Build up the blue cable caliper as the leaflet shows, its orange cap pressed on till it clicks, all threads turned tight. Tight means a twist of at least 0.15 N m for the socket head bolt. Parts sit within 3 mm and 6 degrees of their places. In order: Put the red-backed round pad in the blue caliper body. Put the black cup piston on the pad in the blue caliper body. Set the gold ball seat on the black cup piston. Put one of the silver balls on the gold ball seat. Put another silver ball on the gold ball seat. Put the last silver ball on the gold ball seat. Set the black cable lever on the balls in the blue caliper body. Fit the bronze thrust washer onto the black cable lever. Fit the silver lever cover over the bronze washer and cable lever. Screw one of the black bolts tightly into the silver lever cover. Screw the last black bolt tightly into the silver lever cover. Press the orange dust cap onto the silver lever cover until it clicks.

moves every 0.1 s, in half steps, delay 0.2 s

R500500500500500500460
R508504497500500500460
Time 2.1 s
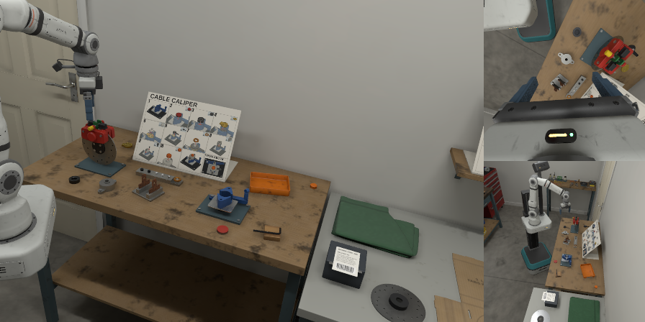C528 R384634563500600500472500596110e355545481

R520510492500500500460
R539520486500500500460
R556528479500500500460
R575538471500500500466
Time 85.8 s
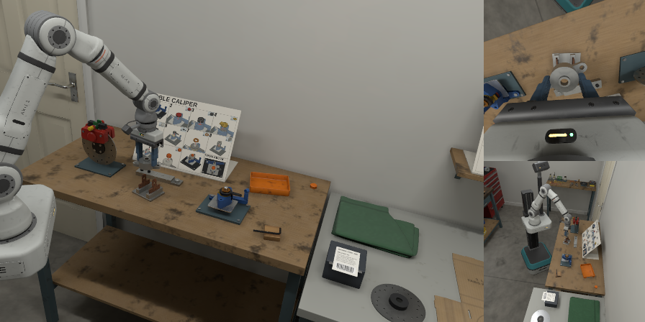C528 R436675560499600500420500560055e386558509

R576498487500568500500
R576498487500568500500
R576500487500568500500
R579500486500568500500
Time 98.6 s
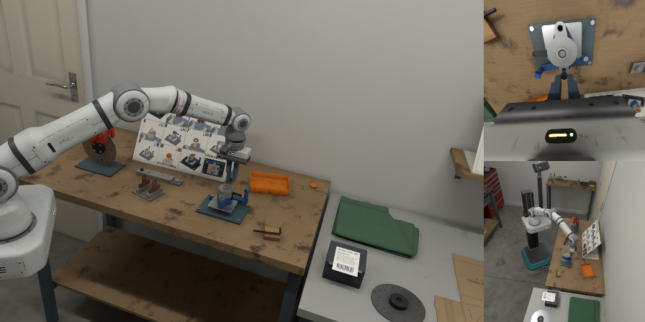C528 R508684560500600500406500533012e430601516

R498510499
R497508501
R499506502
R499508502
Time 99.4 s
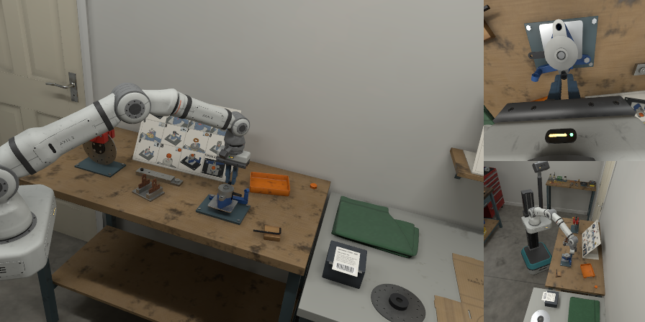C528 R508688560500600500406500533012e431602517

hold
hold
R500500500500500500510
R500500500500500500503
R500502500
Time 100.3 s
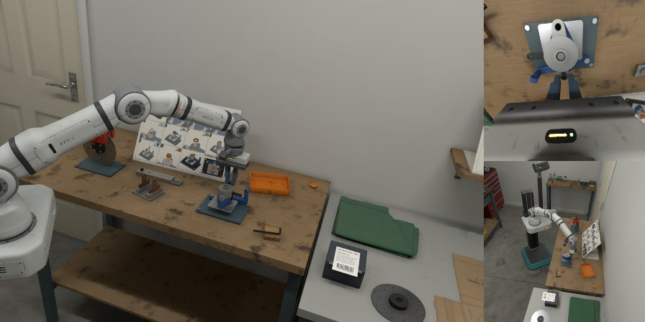C528 R508690560500600500406499533015e431603517

R484500487
R490500479
R505500485
R517498502
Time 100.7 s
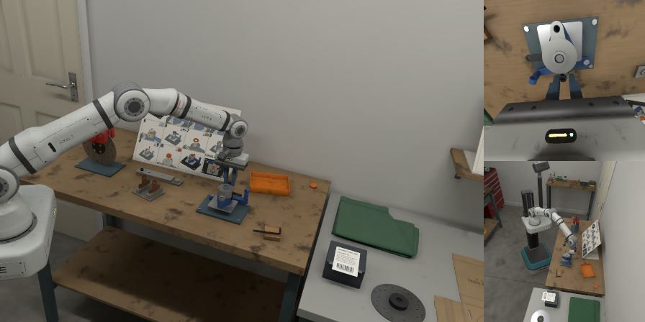C528 R507690558500600500405500533016e430600516

R520500519
R510500521
R494500512
R481500497
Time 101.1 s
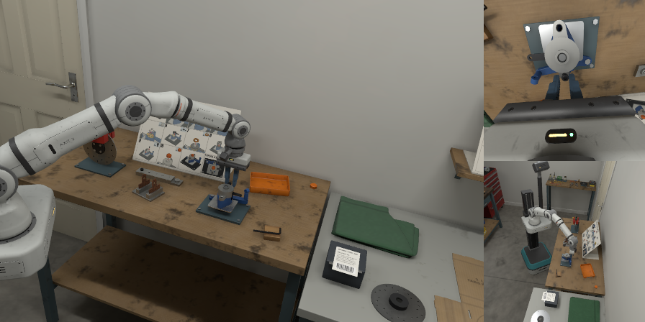C528 R508690561499600500406499533016e432605517

R480498481
R489498477
R505498485
R517498502
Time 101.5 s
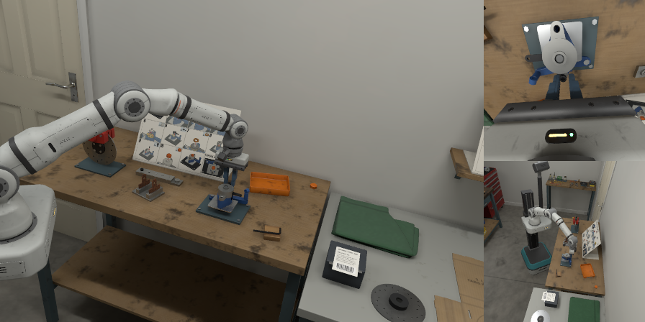C528 R507690558500600500405500533016e430600516

R520500519
R509500522
R493500514
R482500495
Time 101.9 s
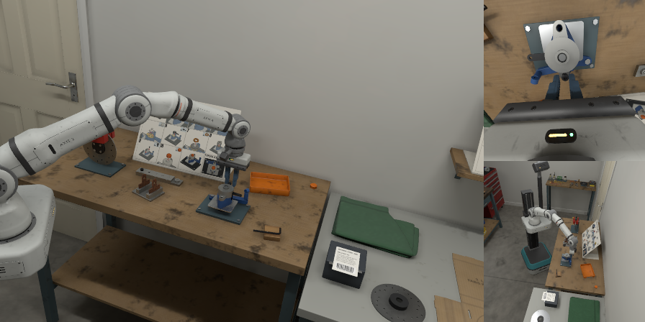C528 R508690561499600500406499533016e432605517

R480498481
R489498474
R505498485
R517498502
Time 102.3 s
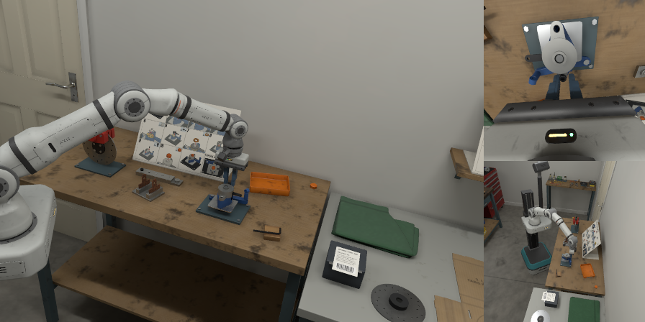C528 R507690558500600500405500533016e430600516

R520500519
R510500521
R493500514
R481500497
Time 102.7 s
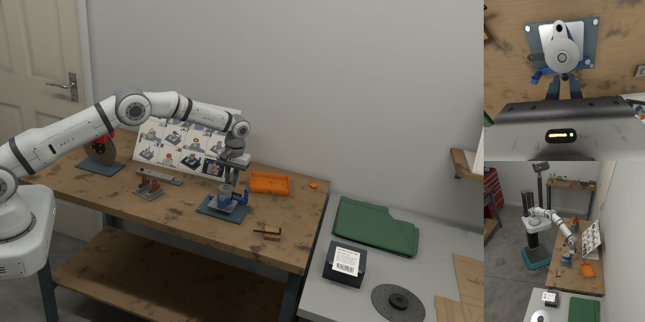C528 R508690561499600500406499533016e432605517

R480498481
R490498475
R505498485
R517498502
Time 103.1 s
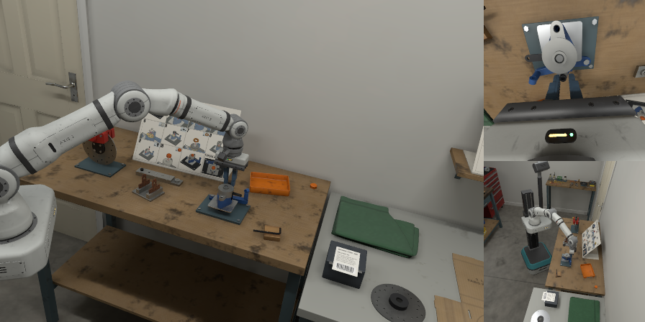C528 R507690558500600500405500533016e430600516

R520500519
R510500521
R493500514
R481500497
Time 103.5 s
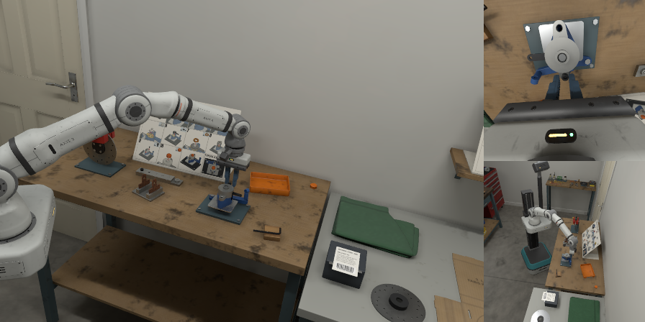C528 R508690561499600500406499533016e432605517

R480498481
R489498474
R505498485
R517498502
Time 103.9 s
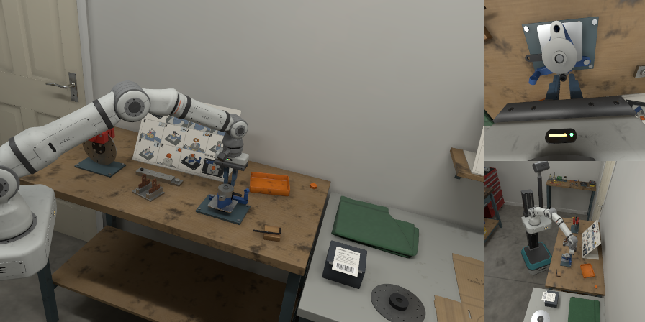C528 R507690558500600500405500533016e430600516

R520502519
R510500521
R493500514
R481500497
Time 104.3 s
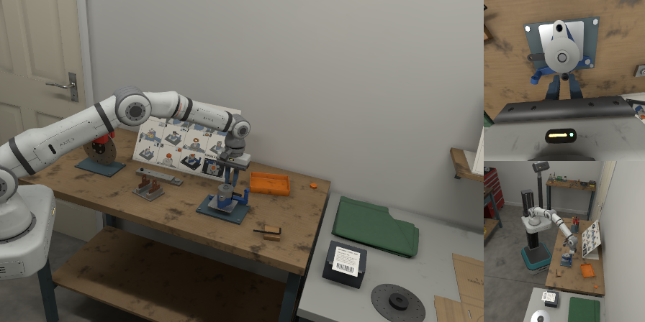C528 R508690561499600500406499533016e432605517

R480498481
R490498475
R505498485
R517498502
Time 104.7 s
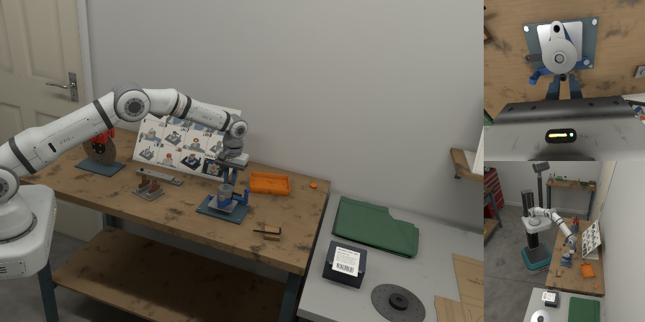C528 R507690558500600500405500533016e430600516

R520502519
R510500521
R494500512
R481500497
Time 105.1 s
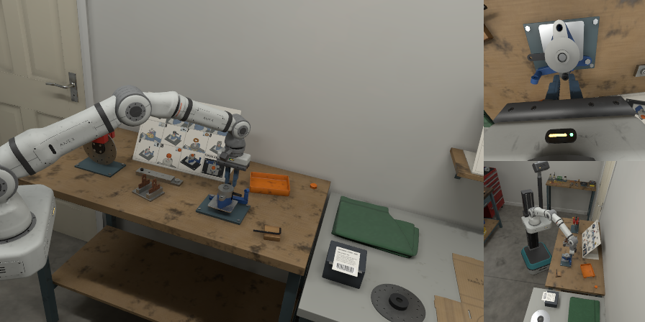C528 R508690561499600500406499533016e432605517

R479498480
R489498477
R505498485
R518498505
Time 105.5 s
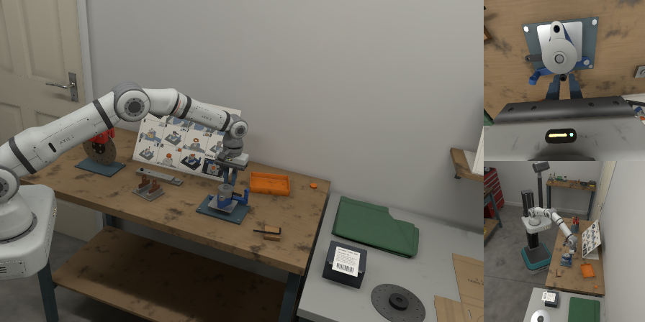C528 R507690558500600500405500533016e430600516

R520500519
R510500521
R494500512
R481500497
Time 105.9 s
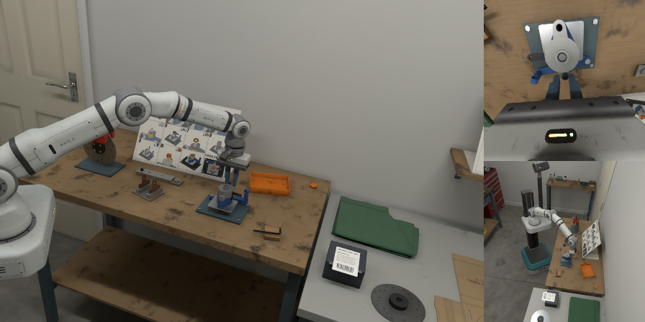C528 R508690561499600500406499533016e432605517

R480498481
R490498475
R505498485
R516498504
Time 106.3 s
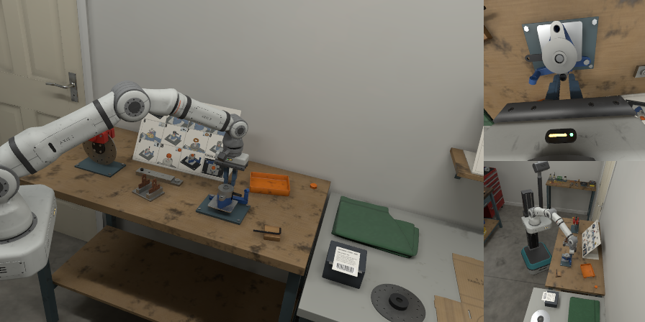C528 R507690558500600500405500533016e430600516

R520502519
R514500521
R503500513
R496500503
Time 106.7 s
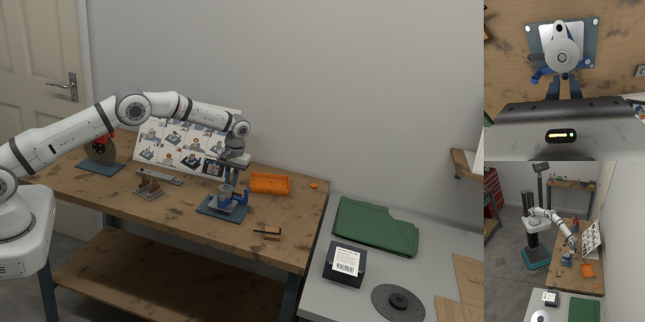C528 R509690561499600500406499533016e432606517

R495500497
hold
R500500500
hold
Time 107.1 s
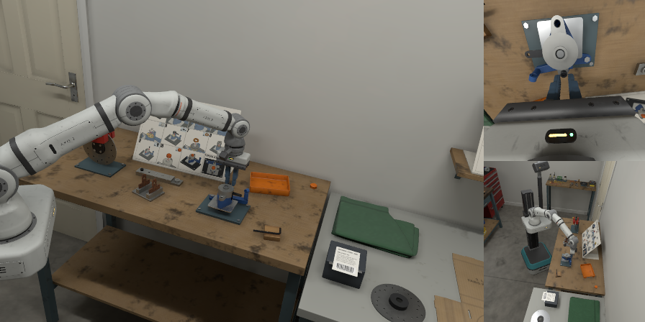C528 R508690561500600500406499533015e431604517

R496500500
R488500501
R485498495
R482498482
R489498477
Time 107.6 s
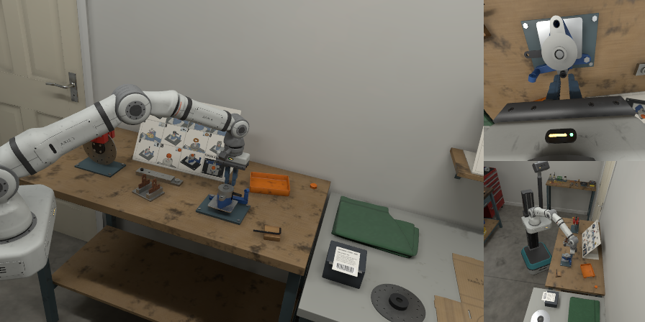C528 R508690561500600500406500533017e430602517

R505498485499502502500
R517498502
R520500519
R509500522
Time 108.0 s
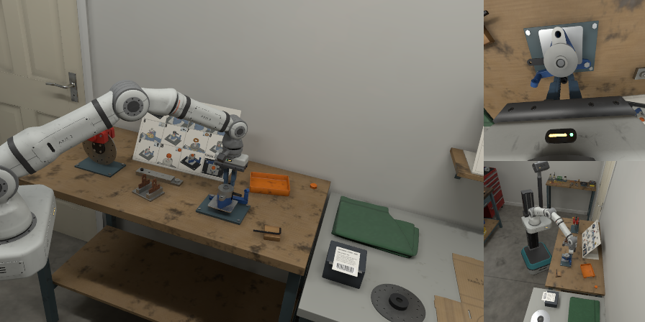C528 R507690558500600500406500533016e431602516

R493500514
R481500497
R480498481
R489498477
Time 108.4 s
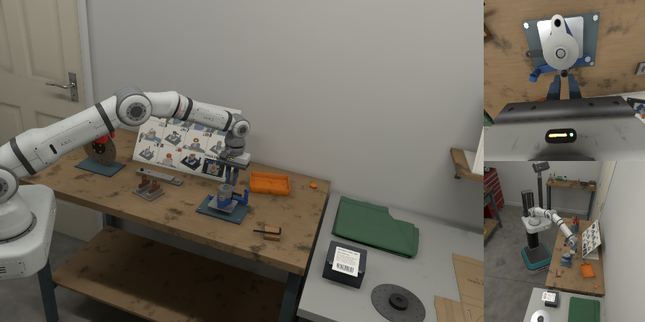C528 R508690561500600500406500533016e430602517

R505498485
R517498502
R520500519
R511500523
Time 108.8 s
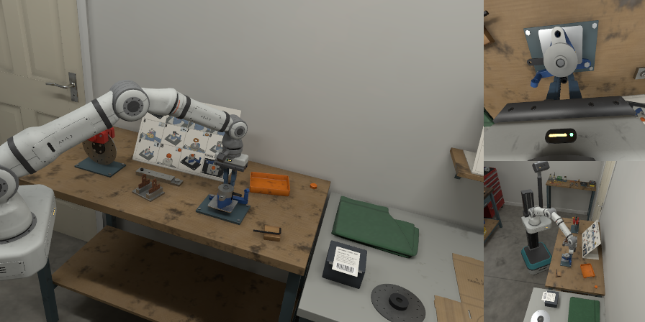C528 R507690558500600500406500533016e431602516

R493500514
R481500497
R480498481
R489498474
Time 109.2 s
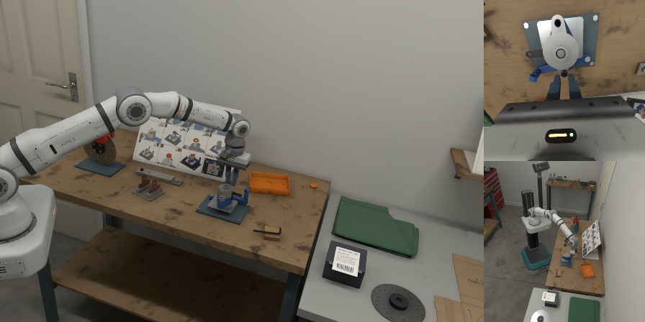C528 R508690561500600500406500533016e430602517

R504498479
R516498499499500502500
R520500519
R513500522
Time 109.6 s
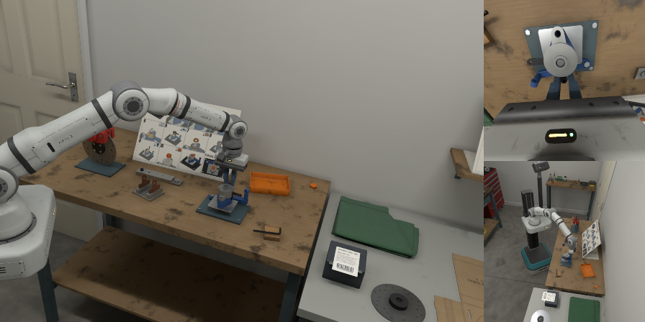C528 R507690558500600500406500533016e431602516

R504500513
R496500503
R495498493
R496494491500490500503
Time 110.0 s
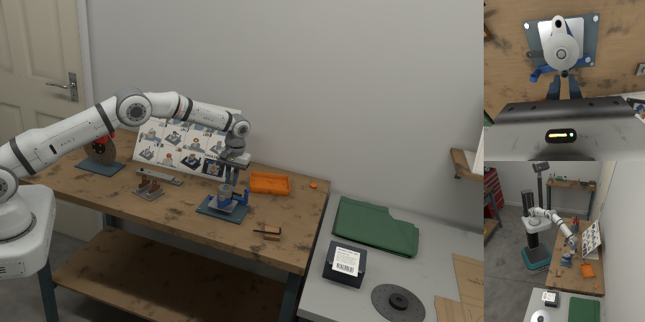C528 R508690561500600500406500533015e431604517

R496484491500470500500
R496482494500452500500
R497488496500442500500
R498498499500452500482
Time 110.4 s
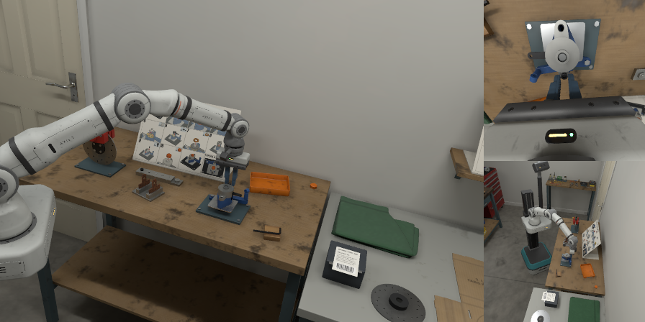C528 R507688559500600500402500519018e430601516

R499502502500474500500
hold
hold
hold
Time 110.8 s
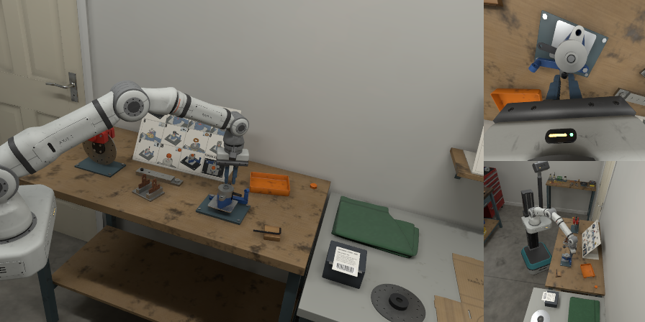C528 R507687559500600500400500491006e430601516

hold
R500502500
R500508500
R500514500
R498516499
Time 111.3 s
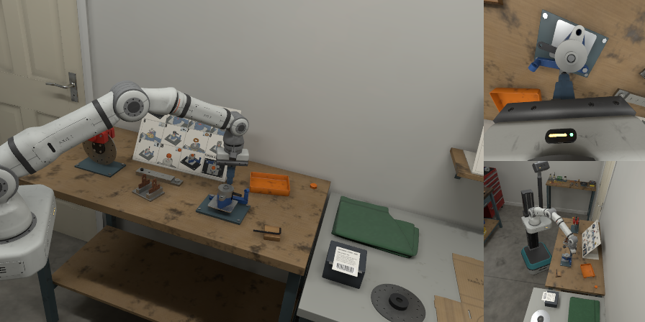C528 R507688559500600500400500492000e430601516

R498520499
R498522499
hold
hold
